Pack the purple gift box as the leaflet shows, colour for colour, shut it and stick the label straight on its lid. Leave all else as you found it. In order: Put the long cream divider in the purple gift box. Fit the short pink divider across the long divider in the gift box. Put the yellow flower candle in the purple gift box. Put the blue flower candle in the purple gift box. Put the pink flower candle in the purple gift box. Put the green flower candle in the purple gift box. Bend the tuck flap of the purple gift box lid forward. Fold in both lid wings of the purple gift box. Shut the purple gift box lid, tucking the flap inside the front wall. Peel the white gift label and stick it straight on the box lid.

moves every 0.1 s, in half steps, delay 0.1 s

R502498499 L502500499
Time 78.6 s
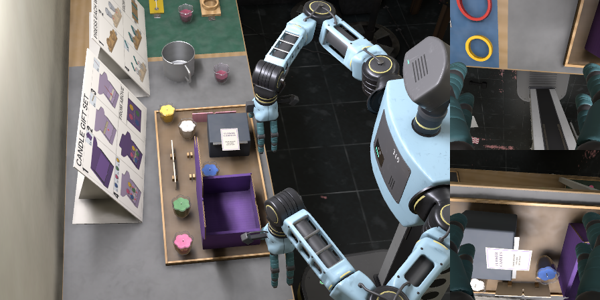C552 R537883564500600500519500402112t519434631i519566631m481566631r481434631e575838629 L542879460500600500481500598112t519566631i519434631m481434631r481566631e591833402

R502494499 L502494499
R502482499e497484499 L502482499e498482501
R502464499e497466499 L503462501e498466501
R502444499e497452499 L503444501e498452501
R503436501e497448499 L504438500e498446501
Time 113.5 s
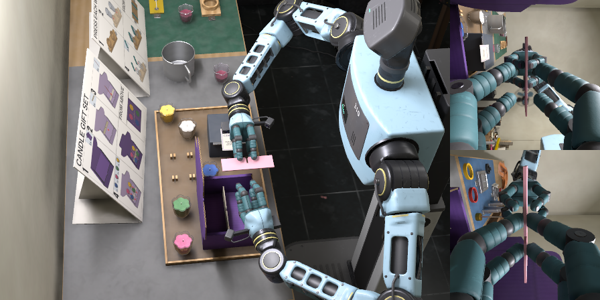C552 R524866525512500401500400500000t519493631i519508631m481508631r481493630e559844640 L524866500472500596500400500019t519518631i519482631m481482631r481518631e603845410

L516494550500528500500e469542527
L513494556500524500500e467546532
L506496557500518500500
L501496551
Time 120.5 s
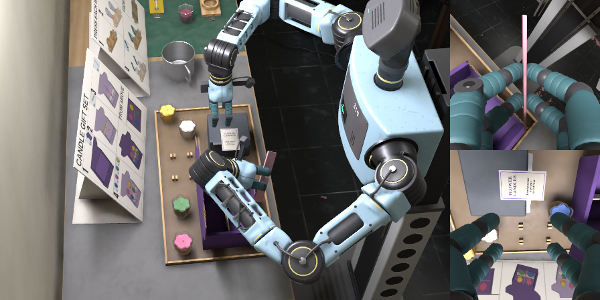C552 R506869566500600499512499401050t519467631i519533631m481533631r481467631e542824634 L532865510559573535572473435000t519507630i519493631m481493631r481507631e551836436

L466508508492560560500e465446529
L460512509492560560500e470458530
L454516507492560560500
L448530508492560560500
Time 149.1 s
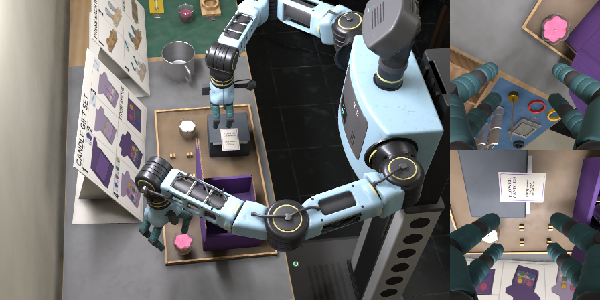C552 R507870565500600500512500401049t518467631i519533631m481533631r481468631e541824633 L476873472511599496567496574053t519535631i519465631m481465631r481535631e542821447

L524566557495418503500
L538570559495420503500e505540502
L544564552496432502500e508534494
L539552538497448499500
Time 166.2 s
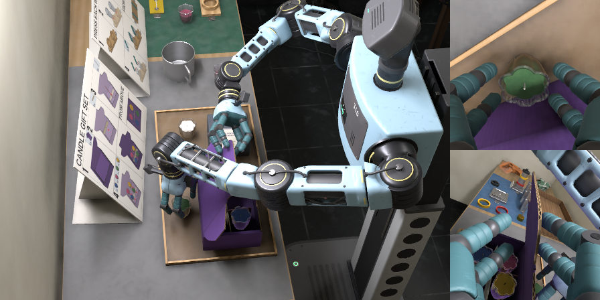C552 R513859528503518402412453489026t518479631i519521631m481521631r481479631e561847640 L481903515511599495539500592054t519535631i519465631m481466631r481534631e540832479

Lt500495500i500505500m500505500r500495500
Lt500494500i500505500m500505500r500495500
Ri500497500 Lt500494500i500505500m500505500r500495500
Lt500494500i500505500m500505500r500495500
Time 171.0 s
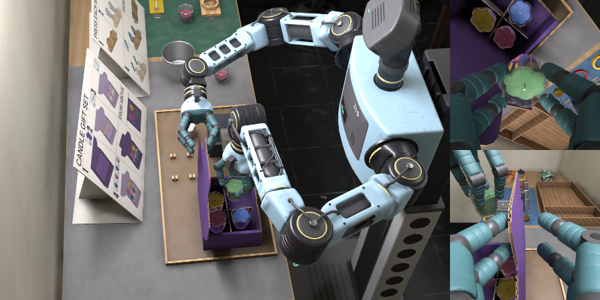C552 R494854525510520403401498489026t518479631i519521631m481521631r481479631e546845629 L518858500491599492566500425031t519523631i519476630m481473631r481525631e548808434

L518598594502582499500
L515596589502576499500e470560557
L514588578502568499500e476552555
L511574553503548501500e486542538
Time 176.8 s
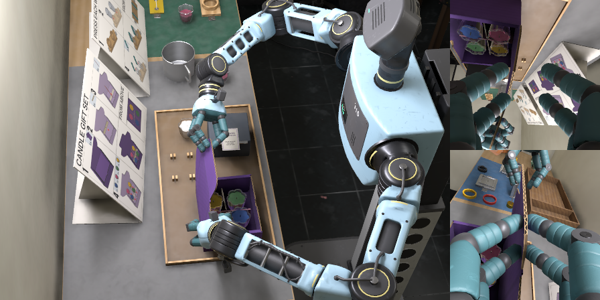C552 R499853524495530405410456490000t518492628i519507628m481505627r481490629e550840636 L500864470478576561405499468031t518524631i519476631m481476631r481524631e582817407

R517510503494500555500
R514514502494500555500t500501500
R514514502496500554500e528518511
R513516503496500554500e527518509
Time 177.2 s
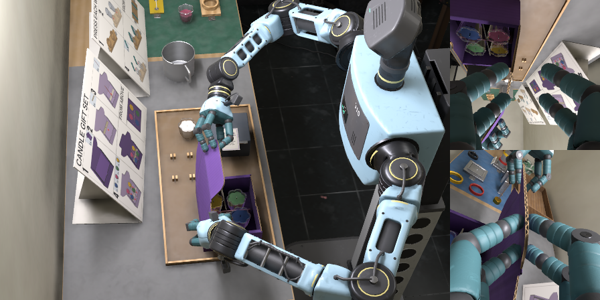C552 R502854524487524404427432492000t518492628i519508628m481505627r481490629e555843638 L500864471478576561405498468031t518524631i519476631m481476631r481524631e582818407

R513518503496500554500
R512518501495500552500
R512520501495500552500
R510520502493500553500
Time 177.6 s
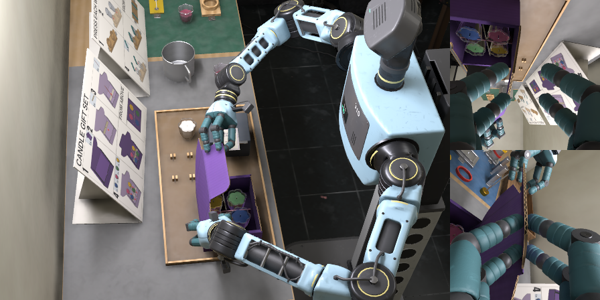C552 R504857524481516403451413495000t518492628i519507628m481506627r481491629e560848639 L500864471478576561405498468031t518524631i519476631m481476631r481524631e582818407

R507520501494500555500
R504522500493500553500
R504522500495502552500
R504522500495502552500
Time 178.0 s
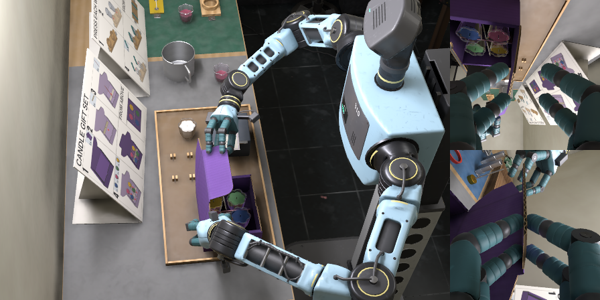C552 R505859524478507403478402498000t518492628i519507628m481506628r481491628e567857636 L500864471478576561405498468031t518524631i519476631m481476631r481524631e582818407

R503522501495502552500
R500522500495500552500e543556456
R500522500493500553500e538552452
R498520501493500553500m500494497e535550449
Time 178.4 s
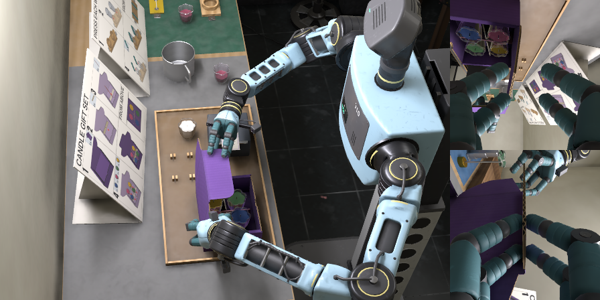C552 R505862524478497403508400501000t518491628i519507628m481506628r481492628e574866629 L500864471478576561405498468031t518524631i519476631m481476631r481524631e582817407

R497520499493502553500e531546446
R496520500495502552500r500509496
R496520500495502552500
R496516500496500545500
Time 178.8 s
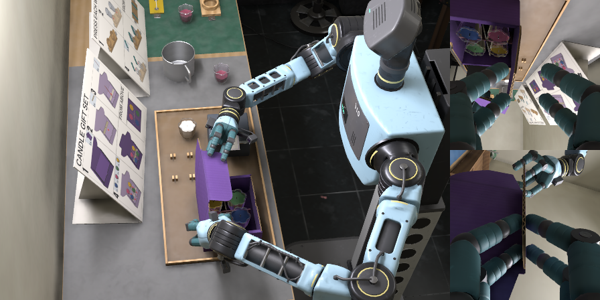C552 R504865524480487403537407505000t518491628i519507627m481507628r481492628e579873621 L500864471478576561405498468031t518524631i519476631m481476631r481524631e582818407

R496512500496500536500
R497508499
hold
R503500501500500496500m500493497
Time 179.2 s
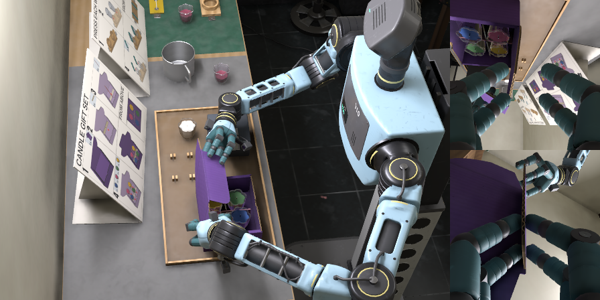C552 R503867524482482403551414506000t518491628i519506627m481507628r481492628e580875616 L500864471478576561405498468031t518524631i519476631m481476631r481524631e582818407

R504494500503500483500
R507490501504500467500r500508496
R507484501504500455500i500495498m500495498r500506497
R505482502505502448500t500501500i500498499m500498499r500502499
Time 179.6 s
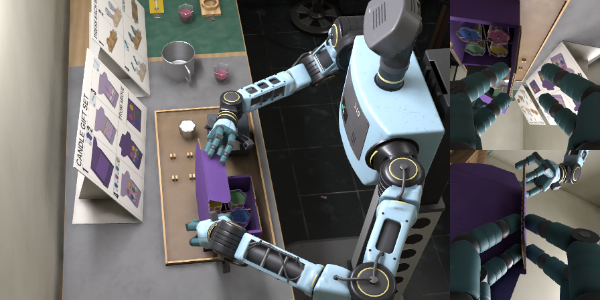C552 R504865524480487403538408505000t518491629i519506627m481507628r481492628e579873620 L500864471478576561405498468031t518524631i519476631m481476631r481524631e582818407

R503480501506502445500t500499500i500501500m500501500r500499500e470458555
R500480500506500445500t500497500i500503500m500503500r500497500e462452555
R498480501505500448500t500496500i500504500m500504500r500496500e456448551
R496482502505500448500
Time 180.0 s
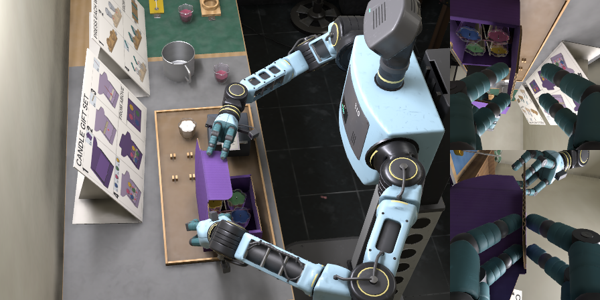C552 R504863524477497403508400501005t518488629i519510628m481510628r481490628e574866629 L500864471478576561405498468031t518524631i519476631m481476631r481524631e582817407

R496480502505500448500
R496480502505500448500
R496480502505500448500
R496480502507500447500
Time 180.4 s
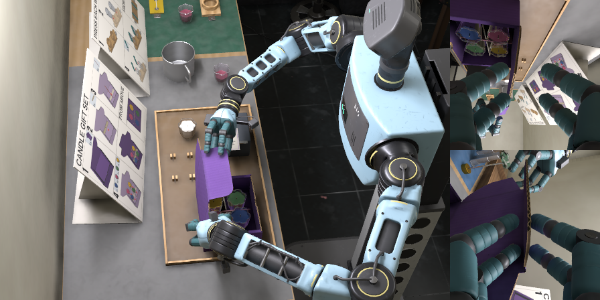C552 R503860524477507403479402498009t518487629i519512628m481512628r481487629e567857635 L500864471478576561405498468031t518524631i519476631m481476631r481524631e582817407

R498480505505500448500
R496482522505500457500t500499501i500501501m500501501r500499501
R494488541504500469500t500492502i500509502m500509502r500491502
R494490559504498482500t500491502i500511503m500510503r500490502
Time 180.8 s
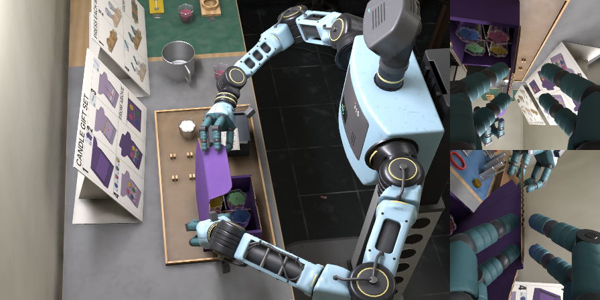C552 R502857527480515403455411495012t518485630i519513629m481513629r481486629e562849639 L499864470478576561405498468031t518524631i519476631m481476631r481524631e582817407

R497490566505492497500t500492501i500510502m500510502e519472529
R506486562512482519500r500494501
R512480550518472540500t500497501i500504501m500504501
R513480538521464556500t500499500
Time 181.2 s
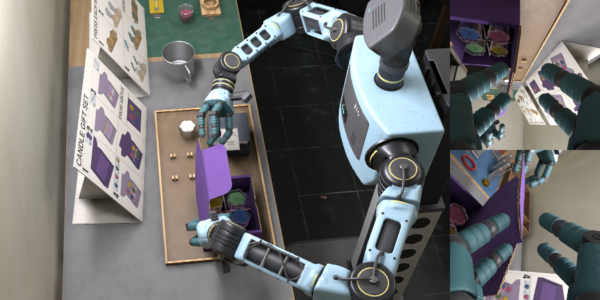C552 R502856537487520403461409487029t518477631i519522631m481522631r481477631e565844644 L500864471478576561405498468031t518524631i519476631m481476631r481524631e582817407

R508480530523460564500t500499500
R500482522525458568500m500501500
R490482516527458567500
R481488512527458567500
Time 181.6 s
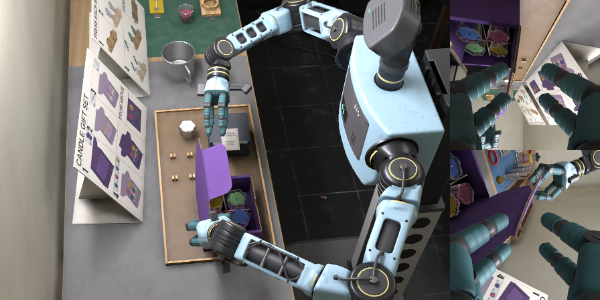C552 R503853541499531405501405469032t518476631i519524631m481524631r481476631e562844642 L500864471478576561405498468031t518524631i519476631m481476631r481524631e582817407

R477492512526458565500
R476498514526458565500e453492474
R478502518526458565500
R481506521527458567500
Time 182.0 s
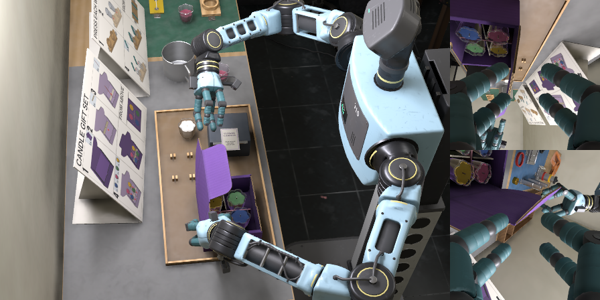C552 R499853543507546411543419461032t518476631i519524631m481524631r481476631e555843638 L499864471478576561405498468031t518524631i519476631m481476631r481524631e582818407

R483510520527458567500
R484514517527458567500
R484520513527458567500
R482526504527460567500
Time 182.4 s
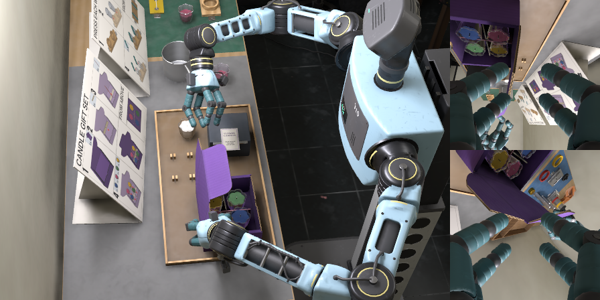C552 R496855547507561421578448466032t518476631i519524631m481524631r481476631e550841636 L500864471478576561405498468031t518524631i519476631m481476631r481524631e582818406

R484530499526460565500
R486532494525460564500
R487532493523464560500
R493524495517474543500
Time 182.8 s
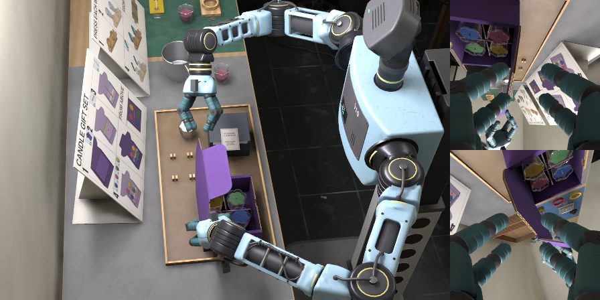C552 R492861546499573432597484482032t518476631i519524631m481524631r481476631e548842633 L500864471478576561405498468031t518524631i519476631m481476631r481524631e582818406

hold
hold
hold
hold
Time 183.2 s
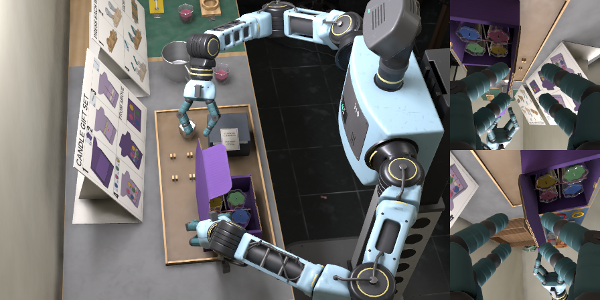C552 R492863546495575434599495487032t518476631i519524631m481524631r481476631e548842633 L500864471478576561405498468031t518524631i519476631m481476631r481524631e582818406

hold
hold
hold
L504498503
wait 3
R500502500502496508500
R499506498504492513500
R499506498504492513500
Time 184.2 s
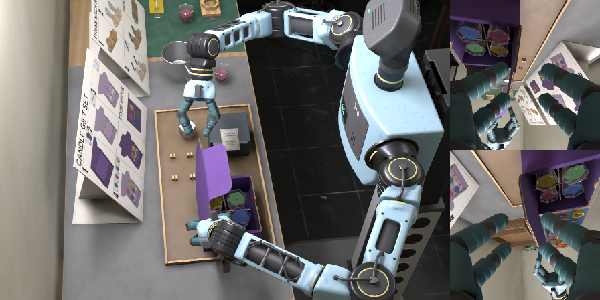C552 R492863546495576435599497488032t518476631i519524631m481524631r481476631e548842633 L500864471478576561405498468031t518524631i519476631m481476631r481524631e582818406

hold
hold
hold
hold
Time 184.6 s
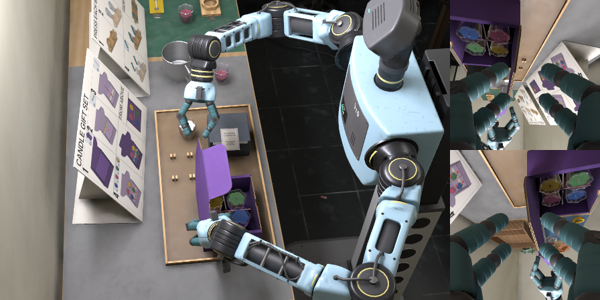C552 R491864546493576436600501491032t518476631i519524631m481524631r481476631e548842633 L500864471478576561405498468031t518524631i519476631m481476631r481524631e582818406

hold
hold
hold
R504500503
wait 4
R498498501 L498498501 B499500500
R496498500 L496498500 B497500500
R491498500 L491498500 B495500501
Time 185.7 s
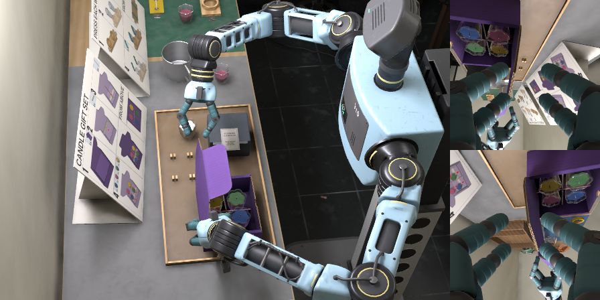C552 R491864546493576436600501491032t518476631i519524631m481524631r481476631e548842633 L500864471478576561405498468031t518524631i519476631m481476631r481524631e582818407

R488498499 L487498500 B493500501
R484498499 L482498500 B491500501
R477500498 L477498498 B490500501
R473500500 L472498498500500500500 B489499501
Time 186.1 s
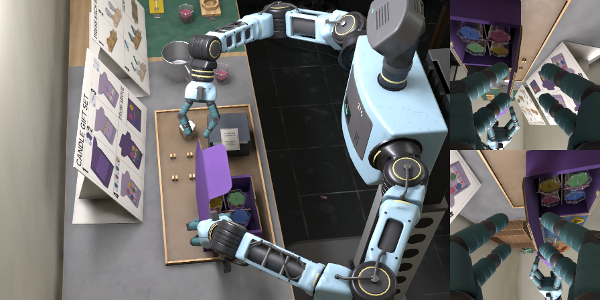C552 R492864546493576436600501491032t518476631i519524631m481524631r481476631e550842632 L500864471478576561405499468031t518524631i519476631m481476631r481524631e583818408

R470500499 L468500498 B487499501
R466498499500502500500 L464500500 B485500501
R466498499 L464498500 B485500501
R465498497 L463498498 B484500501
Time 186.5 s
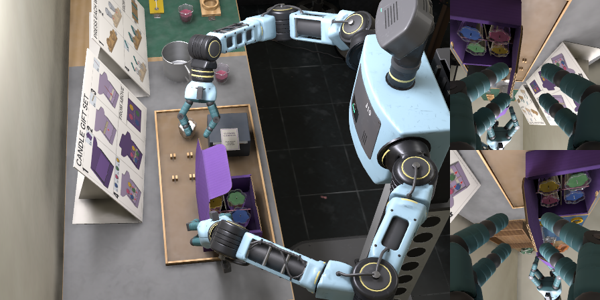C552 R492864546494576436600501491032t518476631i519524631m481524631r481476631e552842629 L500864471478576561405499468031t518524631i519476631m481476631r481524631e585819411

R461498497 L459498498 B484500502
R459498498 L456500497500502500500e461498524 B483500502
R461498497 L458498496 B484499501
R462498499 L459498498 B484499501
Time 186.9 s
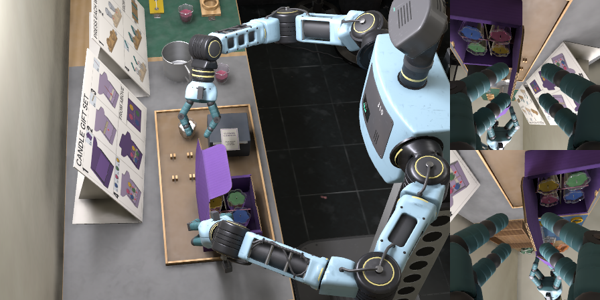C552 R492864545494576436600501491032t518476631i519524631m481524631r481476631e555841625 L501864471479576561405499468031t518524631i519476631m481476631r481524631e586819416

R464500500500502500500 L462498499 B485499502
R464500500 L464500500 B485500502
R467500496 L465500497 B486500501
R470498497501502502500 L468498498 B487500501
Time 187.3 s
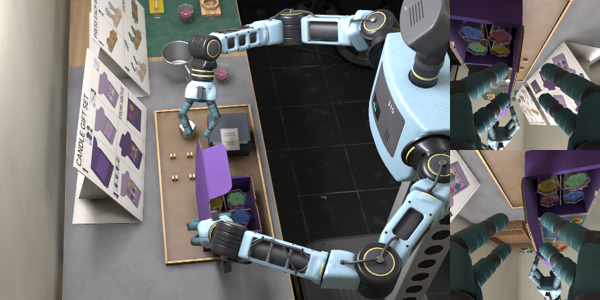C552 R492864546494576436600501491032t518476631i519524631m481524631r481476631e558840622 L500864471479576561405499468031t518524631i519476631m481476631r481524631e587819420

R474498497 L472498498 B489500501
R478500500 L476498501 B491500501
R482498500 L479500499 B493500500
R487498500 L485500501 B494499500
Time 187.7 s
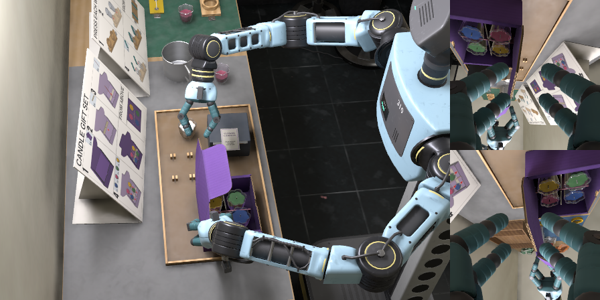C552 R492864546493577436600501491032t518476631i519524631m481524631r481476631e560839619 L500864471479576561405499468031t518524631i519476631m481476631r481524631e588819424

R491498500 L491500500
R496498500 L496498502 B498500501
hold
hold
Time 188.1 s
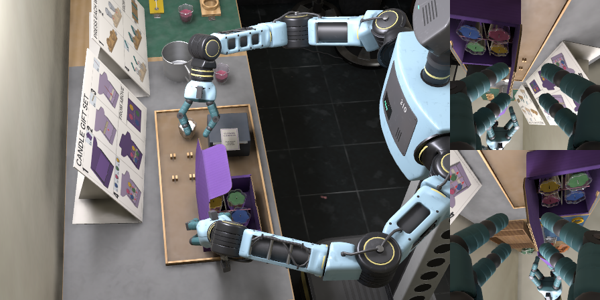C552 R491864546493577436600501491032t518476631i519524631m481524631r481476631e560839618 L500864471478576561405499468031t518524631i519476631m481476631r481524631e588820426

hold
hold
hold
R503500501
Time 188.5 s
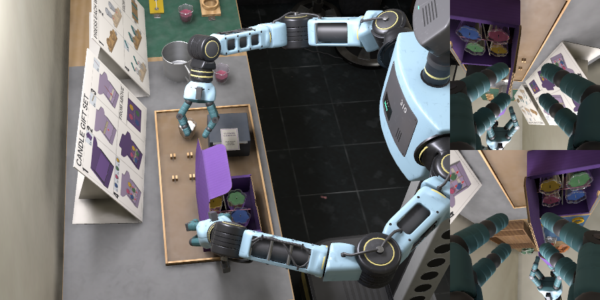C552 R491864545493577436600501491032t518476631i519524631m481524631r481476631e560839618 L500864471478576561405499468031t518524631i519476631m481476631r481524631e588820425

Re500496496 L503500501e496498504
Re500488496 Le496490506
R503500501e503480496 Le495484507
Re504476496 Le495478507
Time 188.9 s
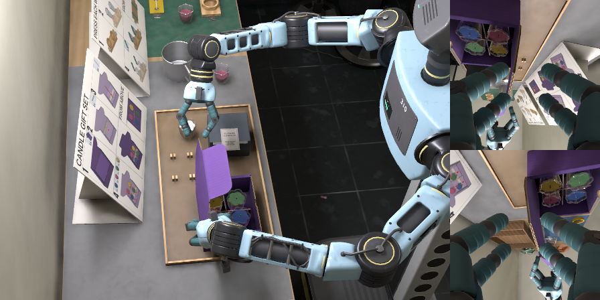C552 R491864545493577436600501491032t518476631i519524631m481524631r481476631e560837618 L499864471478576561405499468031t518524631i519476631m481476631r481524631e588818426

Re506472495 Le496476509
R503498501e505472493 Le496476509
Re504476494 Le496478509
L503498501
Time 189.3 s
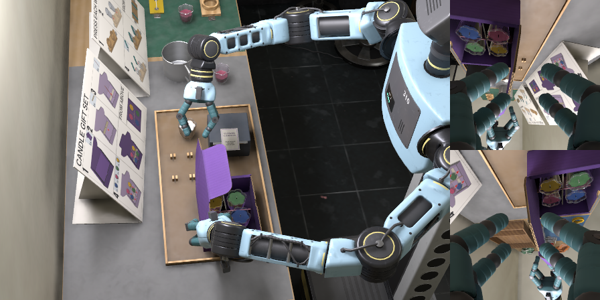C552 R491864545493576436600501491032t518476631i519524631m481524631r481476631e562833618 L500864471478576561405499468031t518524631i519476631m481476631r481524631e588814426

hold
hold
hold
R505508493498498505500t500507500i500493500m500493500r500507500 L513500503499498507500
R508518485499496512500t500511500i500488500m500488500r500512500 L519504506497496513500t500494500i500506500m500506500r500495500
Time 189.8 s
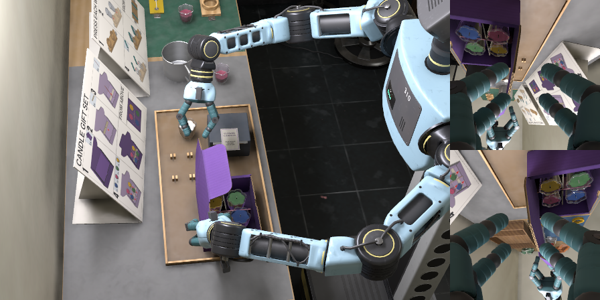C552 R491864545493577436600501491032t518476631i519524631m481524631r481476631e562833618 L499864471478576561405499467031t518524631i519476631m481476631r481524631e588813426

R512530474498496514500t500511500i500488500m500488500r500512500 L523514515496496515500t500488500i500512500m500512500r500489500
R512534470498496514500t500502500i500495499m500495499r500504499 L519524524498496514500t500488500i500512500
R508534471t500499500i500500499m500499500r500499500 L509530531t500498499i500503499m500503499r500498499
R505532475498498505500t500499500i500502500m500502500r500498500 L502532530t500501500i500501500m500501500r500499500
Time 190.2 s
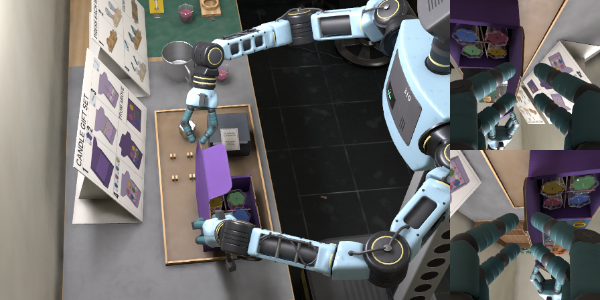C552 R492869541489575435599508493012t518486631i519513631m481513631r481487631e563836617 L502867473471575559407491465011t518513631i519486631m481486631r481515631e592815422

R503520483 L498528528i500499500m500499500
Rt500505500i500497500m500497500r500504500 L497524521t500496501i500504501m500504501r500497501
Rt500503499i500496498m500495498r500505498 L501514515t500496500i500504500r500496500
Rt500503500i500496500m500496500r500504500 L502506508t500498500i500501500m500501500r500498500
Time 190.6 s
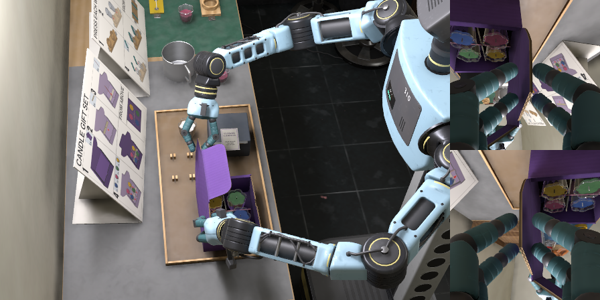C552 R492872538489575435599510494011t518487631i519514631m481514631r481486631e564837616 L501872477470575559407490465011t518513631i519486631m481486631r481515631e591817424

Rt500502499i500496499m500496499r500503499 Lt500496498i500506498m500505498r500495498
Rt500505498i500493497m500492497r500507497 Lt500499500i500501500m500501500r500498500
Ri500492497m500491496r500507497 Lm500501500
Rt500505498r500507497 Lt500498499i500502499m500503499r500499500
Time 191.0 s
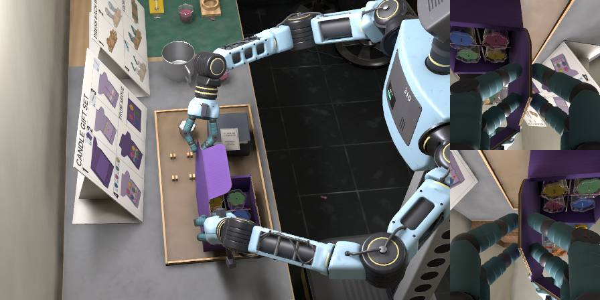C552 R493872538489575435599510494002t518490630i519508629m481511630r481492629e564837616 L501872478470575559407490465005t518511631i519490631m481489631r481511630e591817424

Rr500504499 Lt500495498i500507497m500508497r500494498
R504498503500502500500r500503499 Lt500499500i500499500m500499500r500500501
R508498503500508500500 L508498503500492500500m500499501r500501501
R516500501498518501500 L514498506501482502500t500501501m500498501
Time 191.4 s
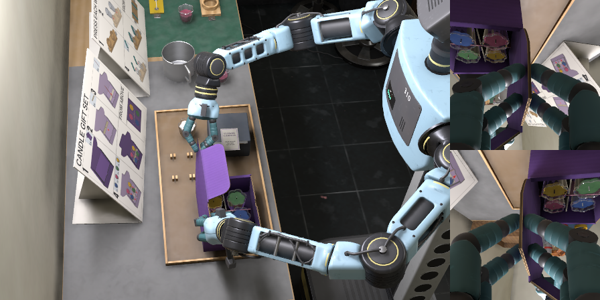C552 R492872538488575435599510493000t518490630i519506629m481510630r481494629e564837616 L501872478470575559407490465002t518511631i519492630m481490631r481509630e591817424

R527500500497538499500 L525500510503462501500e533484472
R534502496496556500500 L532502515505446502500e538474468
R538502492493568499500 L535502521507432501500t501499499
R538502487491576500500 L535502525510424502500
